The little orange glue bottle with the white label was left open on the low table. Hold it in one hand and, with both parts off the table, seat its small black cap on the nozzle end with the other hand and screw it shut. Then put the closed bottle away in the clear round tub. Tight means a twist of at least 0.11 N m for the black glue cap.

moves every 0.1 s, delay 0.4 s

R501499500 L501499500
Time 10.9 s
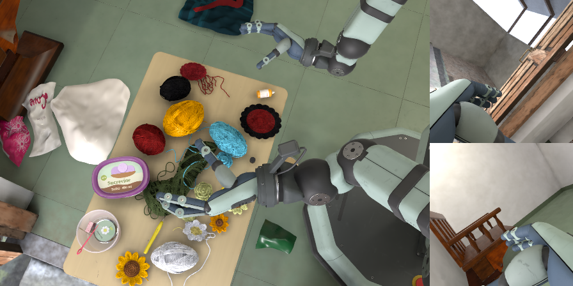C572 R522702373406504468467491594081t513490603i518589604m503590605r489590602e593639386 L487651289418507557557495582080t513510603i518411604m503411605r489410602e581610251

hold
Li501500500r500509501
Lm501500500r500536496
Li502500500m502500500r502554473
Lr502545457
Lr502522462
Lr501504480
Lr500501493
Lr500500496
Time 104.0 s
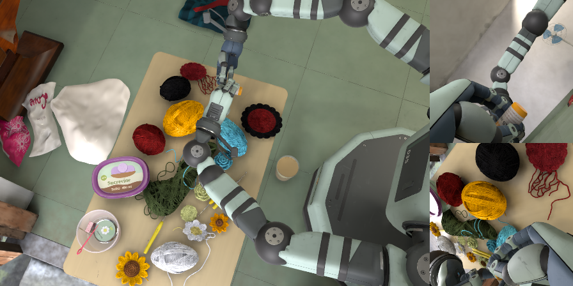C572 R504744371485491402484599494000t513535603i517539601m504533589r492534549e586703399 L513745367535552578477585453016t514476604i519447606m506448605r492463547e533726266

R501499499
Rt500495500i497508503m500498488r500500506
R501499499499500500500t500490500i497515504m501504473
R501500499498499501500t500486501i497518504r500500505
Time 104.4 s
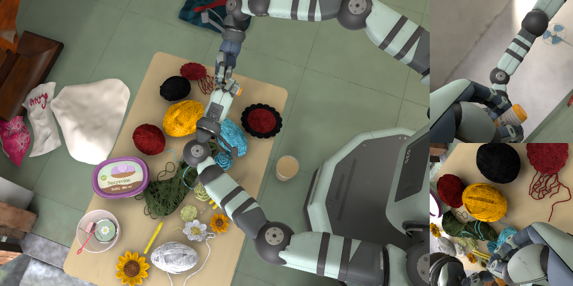C572 R503744372485492402484599494000t513534604i517540601m504533589r492534549e585704398 L513744367535552578477585453016t510475604i520447606m506446605r492463547e533726266

R500500499496499501500t499487501i498514502r500500502
R501500499496500501500t499490500r500500501 Lt507473489m498514494
R501499500496500502500t499493500i499503500
R501499500496499502500t499499500
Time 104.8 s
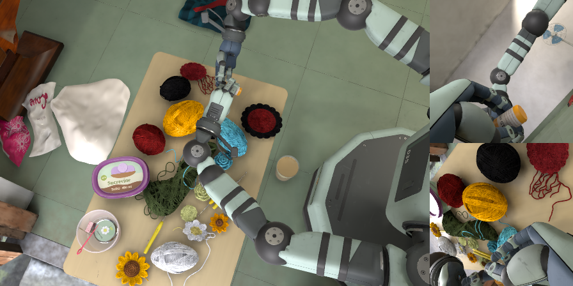C572 R503744372485491402485599493000t514531604i515546604m504532577r492534553e585704398 L513744367535552578477585453015t509475604i520448606m507446605r492463547e533726266

R503500499496499501500t500502500 Lt509473489i498512495
R505500498496500501500
R507501498497500501500
R507501498
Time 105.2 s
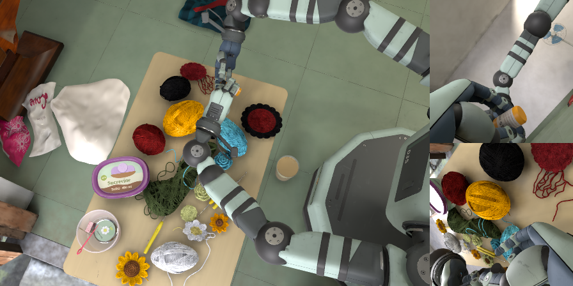C572 R503744372486484402482598487019t513517604i513560606m505537563r492534555e585707397 L513744367535552578477585453015t507475604i520448605m507445606r492463547e533726266

R506500499
R505499499
R503500499
hold
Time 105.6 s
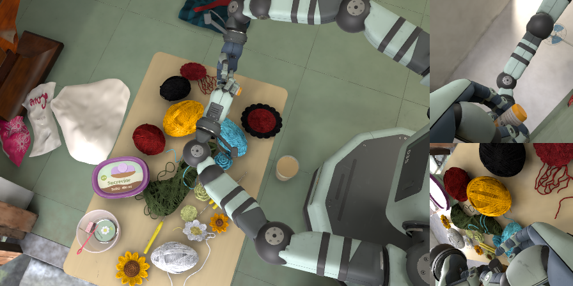C572 R505744371487479403481597482017t513519604i513560606m505537563r492534555e586709399 L513744367535552578477585453016t511475604i519447605m506446605r492463547e533726266

hold
hold
Rt500501500i500499500 Lt506472488i499514495
Rt500504500i500495500
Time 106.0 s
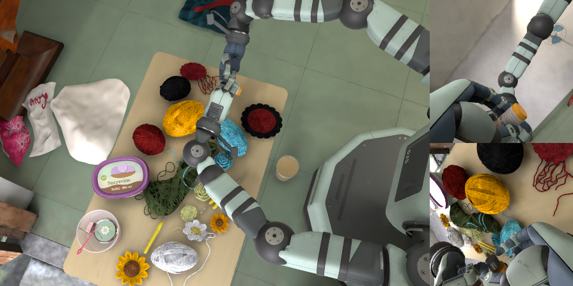C572 R507745371487479403481597482016t513519604i513560606m505537563r492534555e588709401 L513744367535552578477585453016t511475604i519447605m506446605r492463547e533726266

hold
Rt500504500i500495500
Rt500504500i500495500
Ri500495500
Rt500503500i501495500
Rt500499500
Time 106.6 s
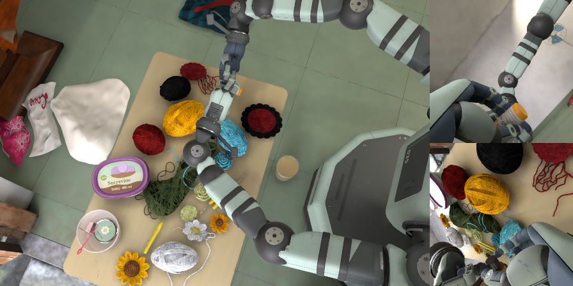C572 R507745371487479403481597482011t513523604i513555606m505537562r492534555e588709401 L513745367535552578477585453016t512476604i521447605m506446605r492463547e533726266

Rt501508498i502491497m500500499r500500499
Rt502518494i503482492m500500497r500500498
Rt503526490i504476488r500500497
Rm500500497
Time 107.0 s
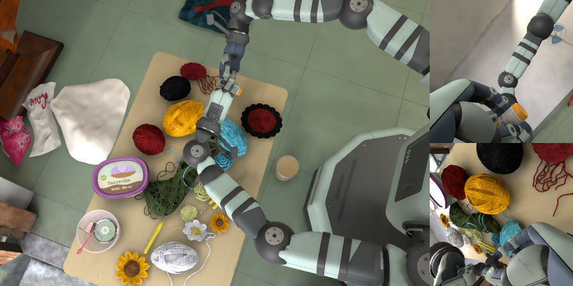C572 R507745371487479403481597482007t513525605i513551606m505537562r492534555e588709401 L513744367535552578477585453016t512476604i521447605m506446605r492463547e533726266

Rt503525489m500500497r500500498 Lt507472488
Rr500500498
Rm500500497r500500498
hold
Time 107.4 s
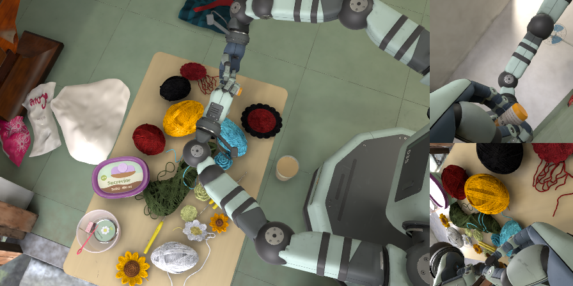C572 R507745371487480403481597482004t513526604i514549605m505537560r492534553e588709401 L513744367535552578477585453016t512476604i521447605m506446605r492463547e533726266

R501498499503501499500m500500498r500500498
R501497500507501497500m500500498r500500498
R501497500509501496500
R501497500510501496500t503523490m500500498r500501498
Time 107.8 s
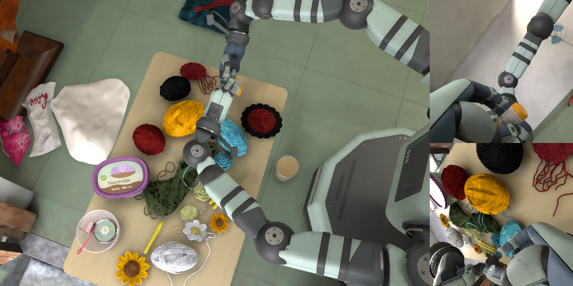C572 R507745371487480403481597482004t513527604i514549605m505537557r492534551e588709401 L513744367535552578477585453016t513476604i521447605m506446605r492463547e533726266

R501497500510502496500
R501497499509501497500
R501498499506501498500
Rt503522491i504476488m500501499r500501499
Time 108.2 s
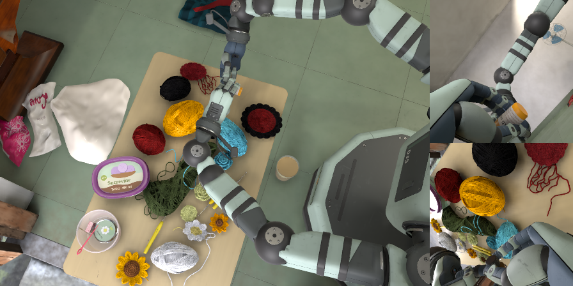C572 R507745371485488402485598490004t513527604i513549605m505537555r492534549e588705401 L513744367535552578477585453016t513476604i521447605m506446605r492463547e533726267

hold
hold
R501499500503500499500
R501498500507501497500
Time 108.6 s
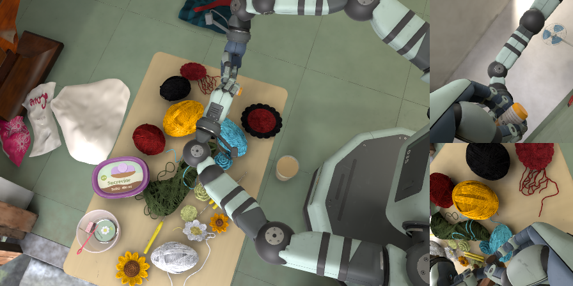C572 R507744371483501401489599503003t513528604i513550605m505537553r492535547e588699400 L513744367535552578477585453016t513476604i521447605m506446605r492463547e533726267

R501497499509501496500
R500497499509501497500
hold
R501499500
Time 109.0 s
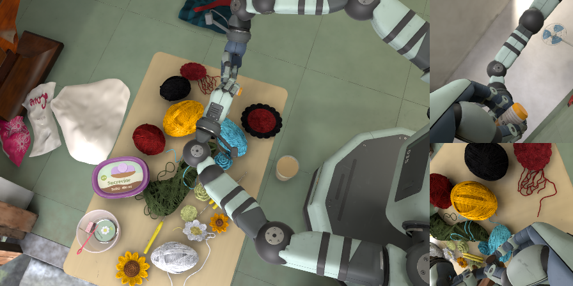C572 R507744371483504402491599505004t513528604i514550605m505538553r492536547e588698400 L513745367535552578477585453016t513476604i521447605m506446605r492463547e533726267

R501500500501500500500
hold
R501499500501500499500t505522491i504475488r500501500
R501498500504501498500
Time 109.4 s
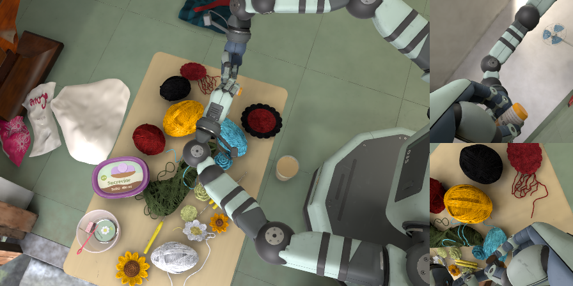C572 R507744371482513403494599514004t512528603i514550606m505538553r492536547e587694398 L513744367535552578477585453016t513476604i521447605m506446605r492463547e533726267

R501498499507501498500
R501498499508501497500
R501498499507501497500
hold
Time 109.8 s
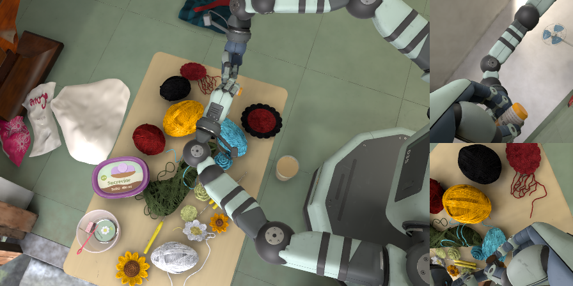C572 R507744371482515403496599516004t513528603i513550606m505538553r492536546e587693398 L513745367535552578477585453016t513476604i521447605m506447605r492463547e533726267

R501499500502500500500
R501499500501500500500
hold
hold
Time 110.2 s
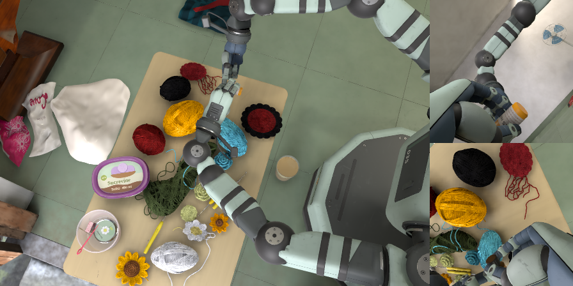C572 R507744371481525405499597525004t513528603i513551606m505538553r492537547e586689396 L513744367535552578477585453016t514476604i521447605m506447605r492463547e533726267

hold
R501499500
R501499501
hold
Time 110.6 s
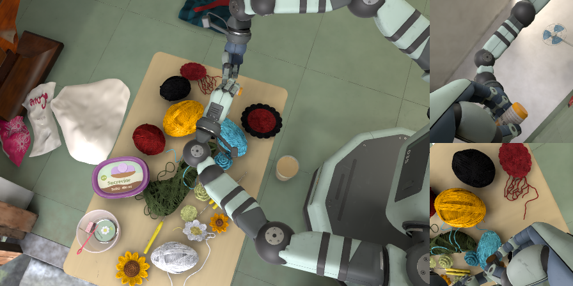C572 R507744371481525405499597526004t513529603i513551606m505538553r492537547e586689395 L513744367535552578477585453016t514476604i521447605m506447605r492463547e533726267

hold
hold
R501498500503500499500
R501498500505501498500
R501498499505501498500
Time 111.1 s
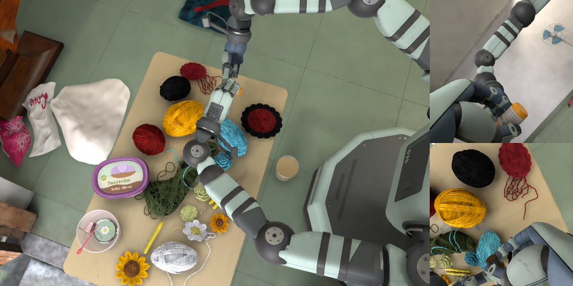C572 R507744371481525405499597526004t513529603i513551606m505538553r492537547e586689395 L513744367535552578477585453016t514476604i521447605m506447605r492463547e533726267

R501499499505501498500
hold
Rt503520492i505475487
hold
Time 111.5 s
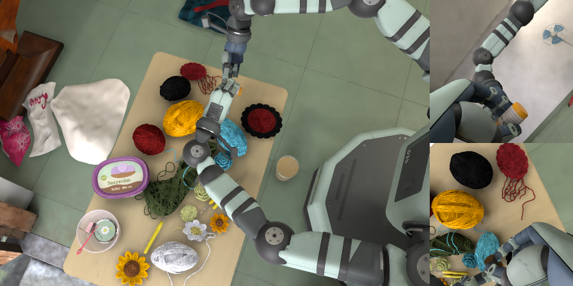C572 R507744371481529406501595530003t514529603i513550606m505538553r492537547e586688394 L513744367535552578477585453016t514476604i521447605m506447605r492463547e533726267

hold
Rt501511496i502487495
Rt500501500i500501500
Rt499493501i498512503m500500502r500499502 Lt501471488i497514495m498509496
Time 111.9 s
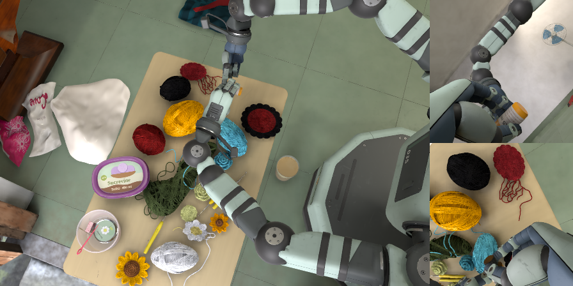C572 R507744371481533408503594533003t514529603i513550605m505538552r492537547e585686393 L513744367535552578477585453016t514476604i521447605m506447605r492463547e533726266

Rt499489502i498513503m500497504r500499504
Rt499488501i499515501m500499504r500499505
Rt499489501i499512500m500499506r500499505
Ri500507500r500499504
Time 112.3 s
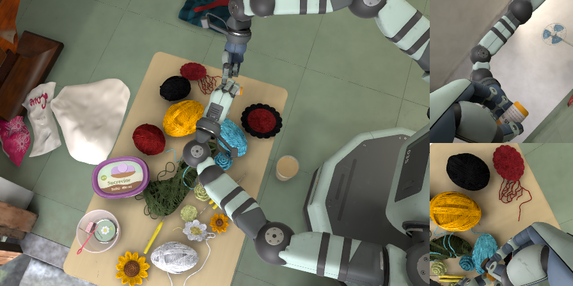C572 R507744372480533408503594533000t514532603i514545604m505538553r492537547e585686393 L513745367535552578477585453015t517476605i521447605m506449604r492463547e533726266

Ri500502500m500500505r500499504 Lt501471488
Rt500499500
hold
hold
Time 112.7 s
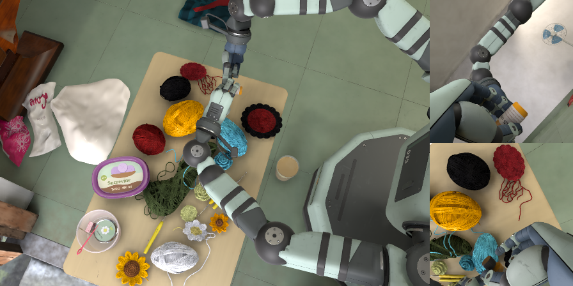C572 R507744371481533408503594533017t513519604i512561605m506536558r492535552e585686393 L513744367535552578477585453015t515476604i520447605m504448605r492463547e533726266

hold
Lt501472488
hold
R501498502
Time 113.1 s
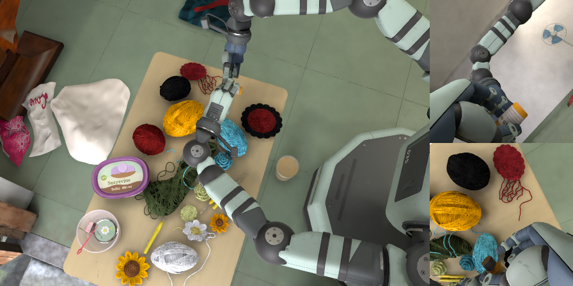C572 R507744371481533408503594533020t513517604i513562605m506536562r492534555e585686393 L513744367535552578477585453016t514476604i520447605m504448605r492463547e533726266

R502496506
R503494513
R505492521
R506491523
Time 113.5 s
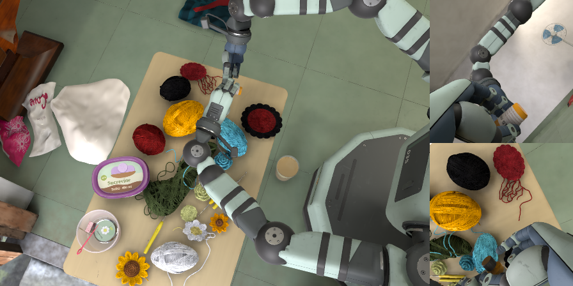C572 R507744371481533408503594533020t513517604i513562605m506536562r492534555e585686393 L513744367535552578477585453016t513476604i520447605m504447605r492463547e533726266

R505491519
R503494513
hold
hold
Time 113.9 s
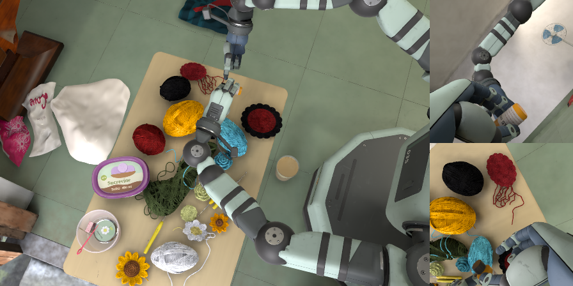C572 R508742377481533408503594533020t513517604i513562605m506536562r492534555e586686393 L513744367535552578477585453016t512475604i520447605m504447605r492463547e533726266

hold
hold
hold
hold
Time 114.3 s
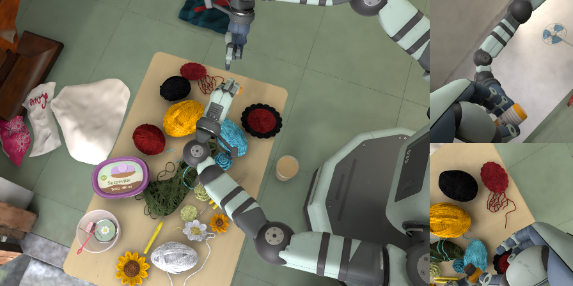C572 R509740383481533408503594533020t513517604i513562605m506536562r492534555e586685394 L513745367535552578477585453016t512475604i520447605m504447605r492463547e533726266

R501500499
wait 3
R505498501502500500500 L492499497498497499500
R509496504504500499500 L482498495496492498500
R513494507506500499500 L470497492495487496500
R517494508507500499500 L462497490493484495500
R520494510508500498500 L455497486491481494500
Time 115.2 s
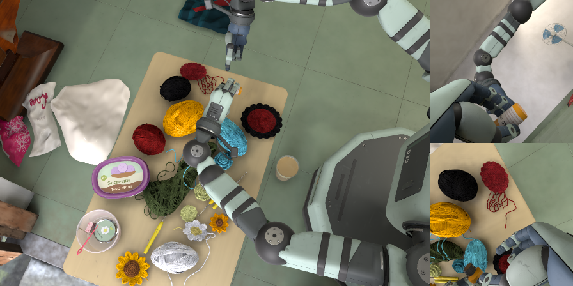C572 R509740383481533408503594533020t513517604i513562605m506536562r492534555e586685394 L513744367535552578477585453016t512475604i520447605m504447605r492463547e533726266

R522493511509500498500 L451497483490478494500
R520493509509500498500 L450498480490478494500
R517494508508500499500 L451497477490478494500
R513496506506500499500 L452497473490478493500
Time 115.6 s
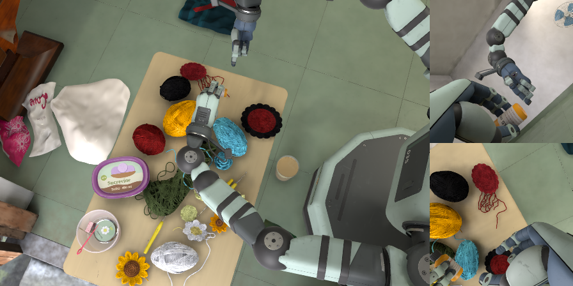C572 R514739385481540410504591540020t513517604i513562605m506536562r492534555e590680396 L501744365525557578490582444016t512475604i520447605m504447605r492463547e531723263

R510497505504500499500 L454498470490478493500
L456499467490478494500
R502498500501500500500 L459499465490479494500
Re498500498 L462499461490479494500e500490492
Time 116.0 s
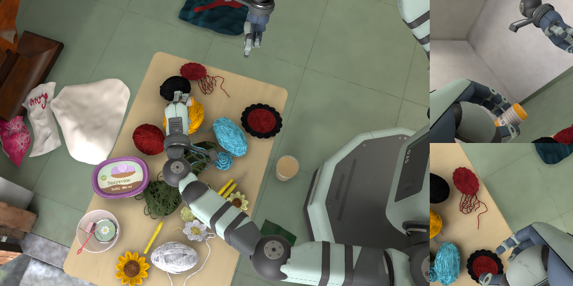C572 R522737390482551416506586551020t513517604i513562605m506536562r492534555e597672397 L479744357507567574517573433016t512475604i520447605m504447605r492463547e529716258

L464499459491479494500e500491492
Re496505500 L467500456491480494500
L470501456490480494500
L472500453490480494500
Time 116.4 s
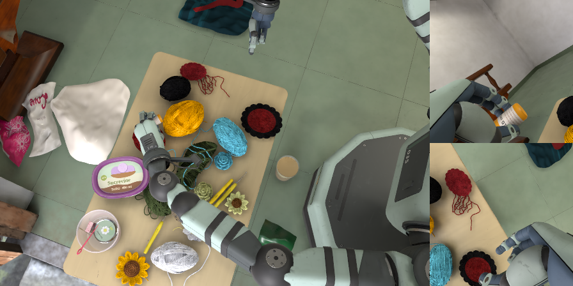C572 R525736391482555418507584554020t513517604i513562605m506536562r492534555e598670397 L460744344492577563545559433016t512475604i520447605m504447605r492463547e529709253

L475500452491480494500
L478501449491480494500
L481503449491481494500i497515494m501512495
L483505448491482495500
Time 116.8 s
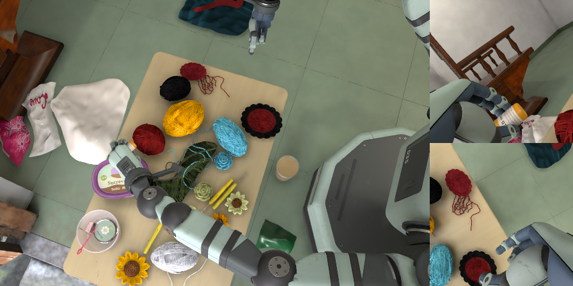C572 R525736391482555418507584554020t513517604i513562605m506536562r492534555e598671397 L444745325483586548568546443016t512475604i520447605m504446605r492463547e529705250

L486508450492484495500
L490513457494489497500
L495518466497494498500i499514495m499511496
L498518474
